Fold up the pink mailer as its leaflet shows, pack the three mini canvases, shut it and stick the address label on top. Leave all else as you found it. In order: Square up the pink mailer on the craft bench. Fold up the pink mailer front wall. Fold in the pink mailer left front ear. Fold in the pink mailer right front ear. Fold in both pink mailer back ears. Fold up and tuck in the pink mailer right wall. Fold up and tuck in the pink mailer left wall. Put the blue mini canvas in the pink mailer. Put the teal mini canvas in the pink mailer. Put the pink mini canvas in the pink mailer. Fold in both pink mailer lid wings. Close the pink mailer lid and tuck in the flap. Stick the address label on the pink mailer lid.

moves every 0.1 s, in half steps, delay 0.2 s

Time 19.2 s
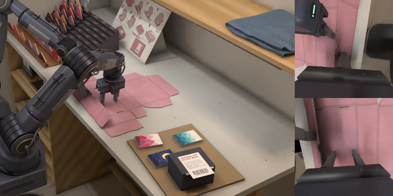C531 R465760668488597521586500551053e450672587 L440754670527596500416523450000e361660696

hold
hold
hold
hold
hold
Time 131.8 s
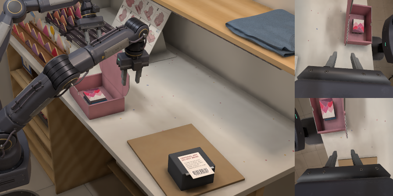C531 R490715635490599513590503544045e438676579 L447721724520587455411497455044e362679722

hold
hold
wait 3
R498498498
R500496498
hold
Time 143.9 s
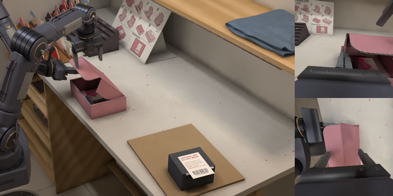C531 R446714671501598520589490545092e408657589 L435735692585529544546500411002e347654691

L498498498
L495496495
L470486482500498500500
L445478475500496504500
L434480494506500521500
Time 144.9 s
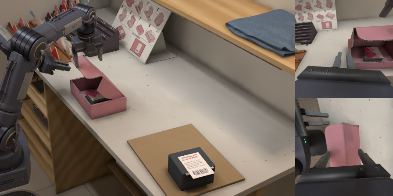C531 R445714671501598520589490545092e408657590 L420732695575548545542518411016e322654692

L489496541513510556500
L512496534510516554525
L528498521501532540500
L533500510493544527514
L534498502488552519500
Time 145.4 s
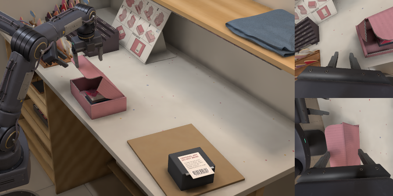C531 R446715671501598520589490545092e408657590 L418731706550576542513541410041e318655693

L534500498486554516509
L533504496486554514500
L533506494486556514509
L533508492484556514500
L532510488484554514509
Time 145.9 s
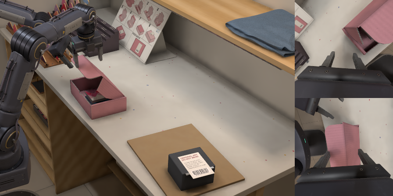C531 R446714671501598520589490545092e408657590 L426732706550586511470530409065e322654693

L530514485484554514500
L528516485484556514500
L526516485484554514500
L526518485486552514500
L531528479489542511500
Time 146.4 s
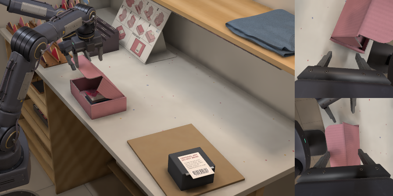C531 R446714671501598520589490545092e408657589 L435736704533591474424509435076e344658701

L535536476491530507500
L524540481
R500502498 L511536491
R510520501500498500500 L498520498500500500500
R520542504 L498510500
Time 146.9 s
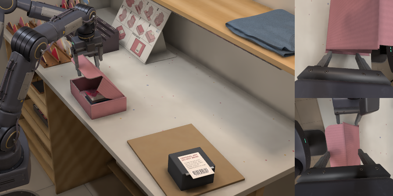C531 R446715671501598520589490545092e408657589 L442744700520590462411500454076e358664705

R525552507500498500500
R523552509
R514554504
R502554498
R495550495
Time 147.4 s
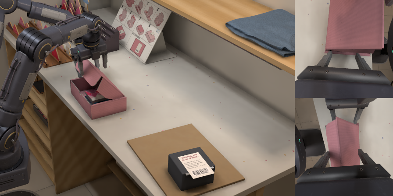C531 R450725673500598520588490546092e412659592 L442744700520590461411500454076e359664706

R491548493
R491544495
R493536495500500496500
R491530495500500498500
R487534492498500504506
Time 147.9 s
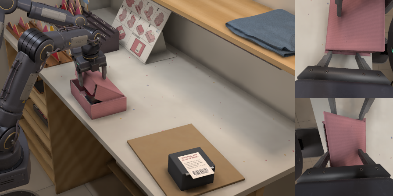C531 R448737671502598521588489546092e413659592 L442744700520590461411500454076e359664706

R487530492495500511500
R489522493490500517512
R489516493490500519500
R493512495492500517500
R494512497490500519500
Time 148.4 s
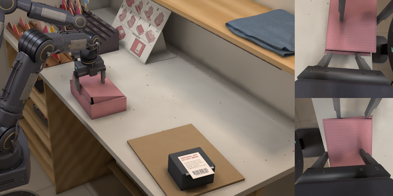C531 R446742670497598518589494546104e413660593 L442744700520590461411500454076e359664706

R496516498487500523500
R496514500490500519500
hold
R496512498
hold
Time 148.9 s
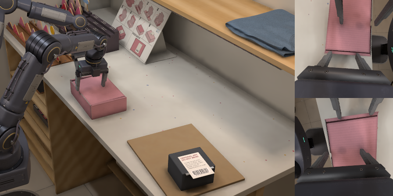C531 R446743670485598512589508546104e418663597 L442744700520590461411500454076e359664706

R497504496 L498508500
R502464480497502506500 L496502502
R508422463497506506500 L495494505502500502503
R512422451500524502500 L493486507
R513456445498544498496 L493478505502500500505
R515484439498554498500 L493476505
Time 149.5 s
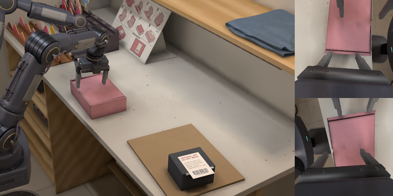C531 R447733665484598512590510543104e415661591 L442744700520590462411500454076e358664706

R518490438498556498500 L495478507500500500506
R519494438498556498500 L495478507
R520494436498558496496 L495478505
R519496438498556496500 L495478505
R517496440498554496496 L495480505502500500503
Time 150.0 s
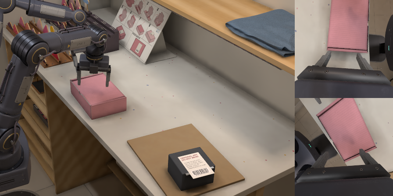C531 R452730650493598516600508495096e408656579 L441738702520590462411500454083e356663705

R519496438498556496500 L495480507
R518494438498554496496 L493480505
R519494438498556496500 L493480505
R519494440498556496496 L495480505500500500504
R519494440498556496500 L495480507
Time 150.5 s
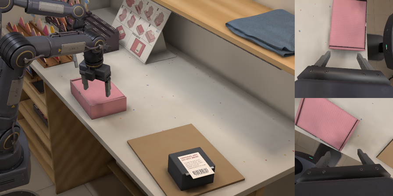C531 R457728634505599516585504448088e401654568 L440733704519591463411500454086e355662705

R518496438498554498496 L495480507
R518496438498556498500 L495478505
R517494442498552496496 L495480505
R510496463498534498500 L496488502
R502498486498512500496
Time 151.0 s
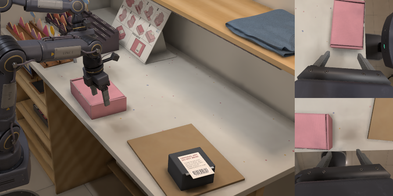C531 R462727618514599509549501413076e396653561 L439728706519591463411500454090e353662705

L500498500
R498500500500500500496
hold
R498498500500500498496
hold
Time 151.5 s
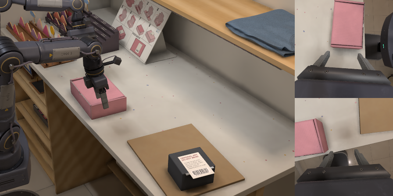C531 R463727615515599507540501408068e396653561 L439727706519591462411500454090e353662705

R498498500500498500496
hold
R500500500500500500496
hold
R498498500500500500496
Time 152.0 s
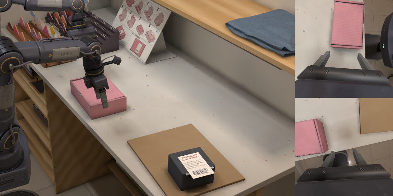C531 R463727615516598507540500409060e396653561 L439727706519591462411500454090e353662705

hold
R498498500500500500496
hold
R498500498500500500496
R498500498 B501494501
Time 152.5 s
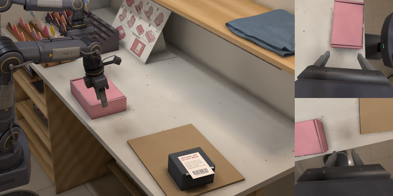C531 R463727615516598507540500408048e396653561 L439727706519591462411500454090e353662705

B503483503
B505470506
B507458509
L501498494500500500500 B508449510
B509442512
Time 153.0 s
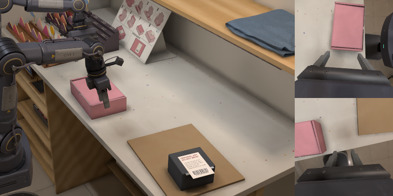C531 R467727612516599507541500409044e400653556 L441727702520591462411500453090e357662700

B510437513
B511434514
B511434513
B511436513
B510439512
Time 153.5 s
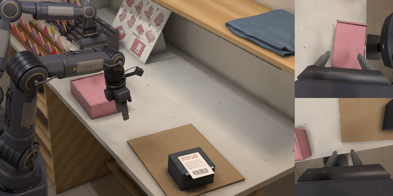C531 R485727592515599508545500411044e421653534 L456727681521591463414500450090e371662676

B509448510
B507458508
B505468506
L495500503 B503480504
hold
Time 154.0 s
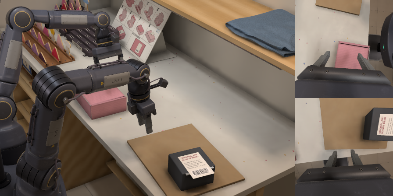C531 R504727574515599509548501413044e442653514 L471727662523591464416500446090e386662653

hold
hold
hold
hold
hold
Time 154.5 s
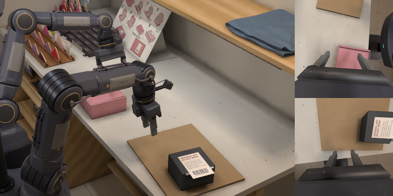C531 R507727571515599509549500413044e445653510 L473727659523591464416500446090e389662649

hold
R534498465507502508500
R569498427515504516500
R590500407520508521500
R587500411521508523500
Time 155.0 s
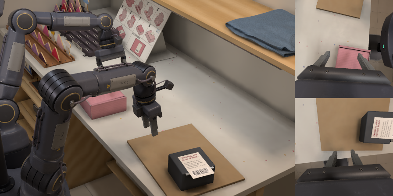C531 R512727567511599511548505412044e447654510 L473727659523591464416500446090e389662649

R585500412521506523500
R588502409522506521500
R585508412520506521500
R580516417520506521500
R567520429513506515500
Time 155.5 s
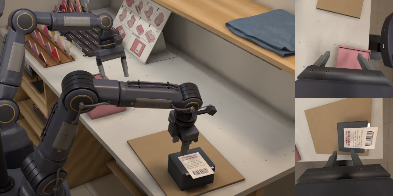C531 R533727546494596528540528413044e460658516 L474727659523591464416500446090e389662649

R549520447507504508500
R524510475
R508504492
R498498500500500498500
hold
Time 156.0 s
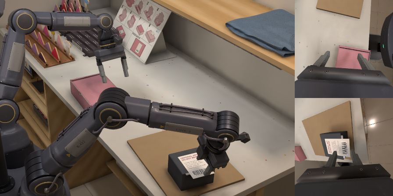C531 R548732530484591539533542415044e480670516 L474727659523591464416500446090e389662649

hold
R498498502
hold
hold
R498496502
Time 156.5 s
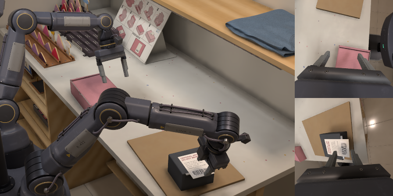C531 R548732530485591539533542415044e479670516 L474727659523591464416500446090e389662649

hold
hold
R498498502
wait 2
R500516498519500508500
R501532496534498514500
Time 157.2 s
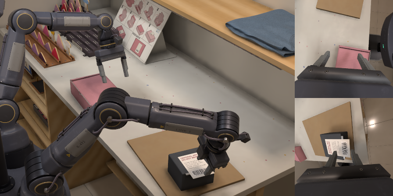C531 R548732530485591539533542415044e479670516 L474727659523591464416500446090e389662649

R500542498528498512500
R496534507
R489522520502500500500
R486510526
R489496520
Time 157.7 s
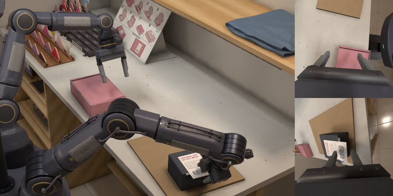C531 R548740531478582553530557424044e485676513 L474727659523591464416500446090e389662649

R493486511
R497478505
R498478502500500500496
R498486500
hold
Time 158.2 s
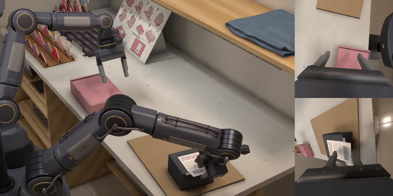C531 R547737535478582553530557424044e483674514 L474727659523591464416500446090e389662649

R496498501500500500496
hold
R495500503500500500496
hold
R495500503500500500496
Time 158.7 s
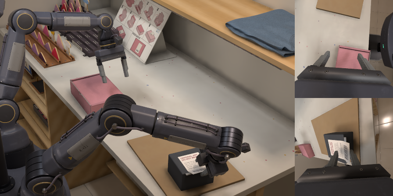C531 R547736534479582553530557424033e483674514 L474727659523591464416500446090e389662649

hold
R498498502500500500496
hold
R498500500500500500496
hold
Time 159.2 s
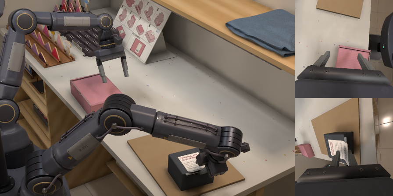C531 R547737535478582553530557424025e483674514 L474727659523591464416500446090e389662649

R498498500500500500496
hold
R498498500500500500496
hold
R498498500500500498497
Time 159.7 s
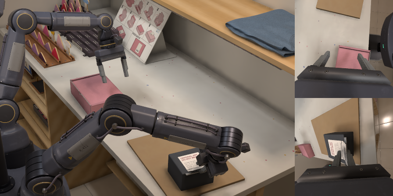C531 R547737535478582553530557424013e483674514 L474727659523591464416500446090e389662649

hold
R496498501500500500497
hold
R498498500500500500497
R498496500
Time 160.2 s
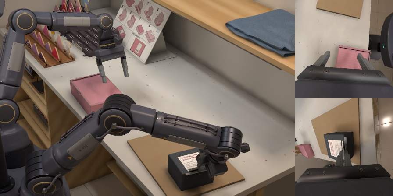C531 R547737535479582553530557424003e483674514 L474727659523591464416500446090e389662649

R496490507493500496500
R492482517483500492500
R488474526477500491500
R487472532477500491500
R488470526474500488500
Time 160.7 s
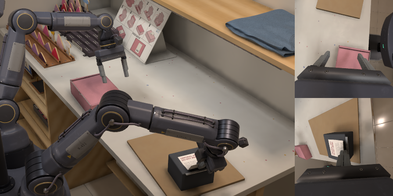C531 R546734536481587546532550420000e480671515 L474727659523591464416500446090e389662649

R486466526472500488500
R485464530472500488500
R487464532475500490500
R487462532477500491500
R485460530477500491500
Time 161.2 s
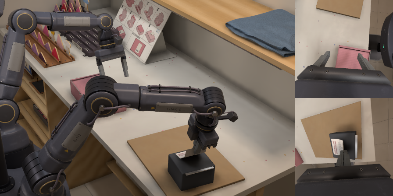C531 R543727544491597524536526410000e471664521 L474727659523591464416500446090e389662649

R485460530479500491500
R485456530479500493500
R488452528483500494500e489496532
R488448526485500495500
R491464514
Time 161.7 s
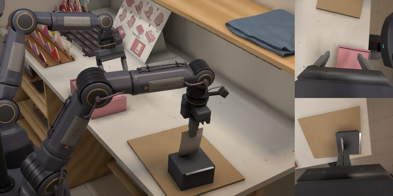C531 R540715553498600504537504407000e465660529 L474727659523591464416500446090e389662649

hold
R498498498500500500500
hold
hold
hold
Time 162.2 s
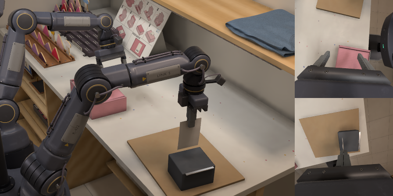C531 R539710555500600500537500407000e465660531 L474727659523591464416500446090e389662649

R498500498
hold
hold
hold
R478494526502520498500
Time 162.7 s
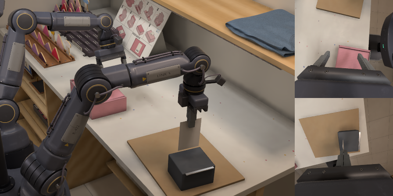C531 R539711555500600500537500407000e465660531 L474727659523591464416500446090e389662649

R458490552505542497500
R444486567507552497500
R446488566507552497500
R448490566507552497500
R448492568507552497500
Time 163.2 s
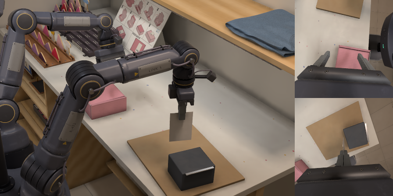C531 R530709567502600504505503400000e457657531 L474727659523591464416500446090e389662649

R450494569507552497500
R452498567506552499500
R454500570506552499500
R454502570507552497500
R453504572507552497500
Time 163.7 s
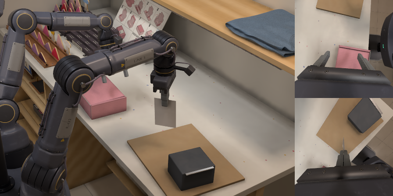C531 R517708585506600507460509409000e450654534 L474727659523591464416500446090e389662649

R454506570509552498500
R454506570509552498500
R454506570507552497500e468500544
R457506564507548497500e469504548
R460504559507544497500e472506543
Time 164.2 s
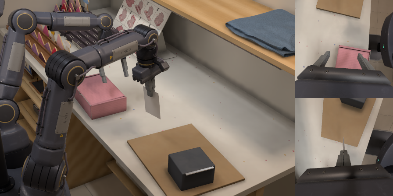C531 R507709602512599509427515434000e445653540 L474727659523591464416500446090e389662649

R474502535504528499500
hold
hold
hold
hold
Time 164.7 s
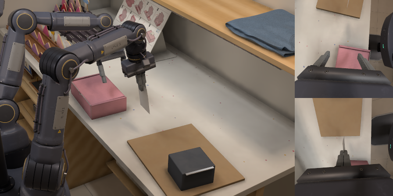C531 R500710612515599508413517455000e439654548 L474727659523591464416500446090e389662649

hold
hold
hold
R500498498
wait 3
B500503500
B500511500
B500524500
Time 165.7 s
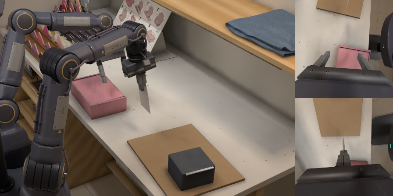C531 R501710612515599508413517454000e439654548 L473727659523591464416500446090e389662649

B500537500
B500549500
B500556501
B501563501
B501566500
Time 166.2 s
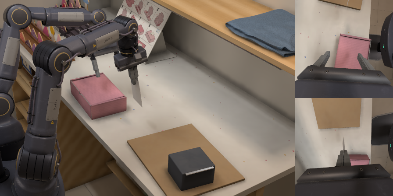C531 R490710629515599508413517454000e428654565 L463727676523591464416500446090e378662666

B500567500
B500564501
B500559501
B500552500
B500543500
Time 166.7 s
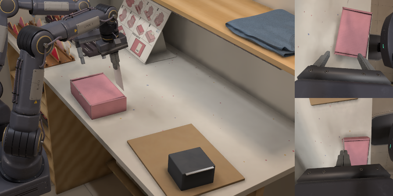C531 R471710658515599508413517454000e411654594 L444727706523590464416500445090e360662695

B500533500
B500520500
hold
hold
hold
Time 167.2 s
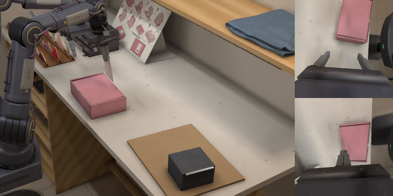C531 R464710670515599508413517454000e403654606 L436727718523590464416500445090e352662707

hold
hold
hold
hold
L505510458497504497500
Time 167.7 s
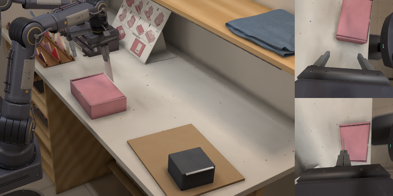C531 R464710670515599508413517454000e403654606 L437727717523591464416500445090e352662707

L512526421493508496500
L515540405489512493500
L514546421489512493500
L508550446493510494500
L503546470495506497500
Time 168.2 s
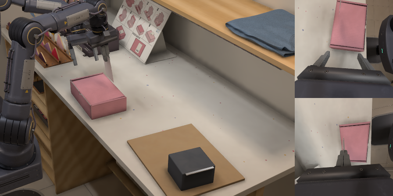C531 R464710670515599508413517454000e403654606 L440734702524587457413500451090e353662706

L500526490
hold
L498498498
hold
hold
hold
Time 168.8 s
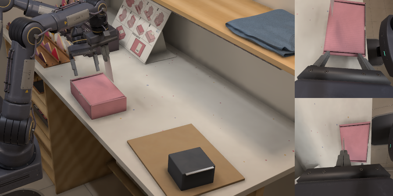C531 R464710670515599508413517454000e403654606 L440741698524586454411500454090e355663708

R496512499 L498504498
R494528501 L497512497
R494534501 L495516497
R494532501 L495514497
R496520499 L497512497
L497512497
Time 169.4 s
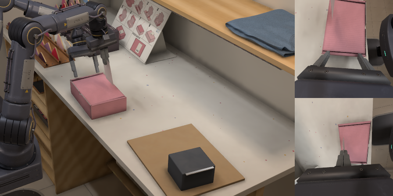C531 R463716670515599508413517454000e402654606 L439743697524586454411500454090e355663708

L497512497
hold
hold
R495516497
R487534493
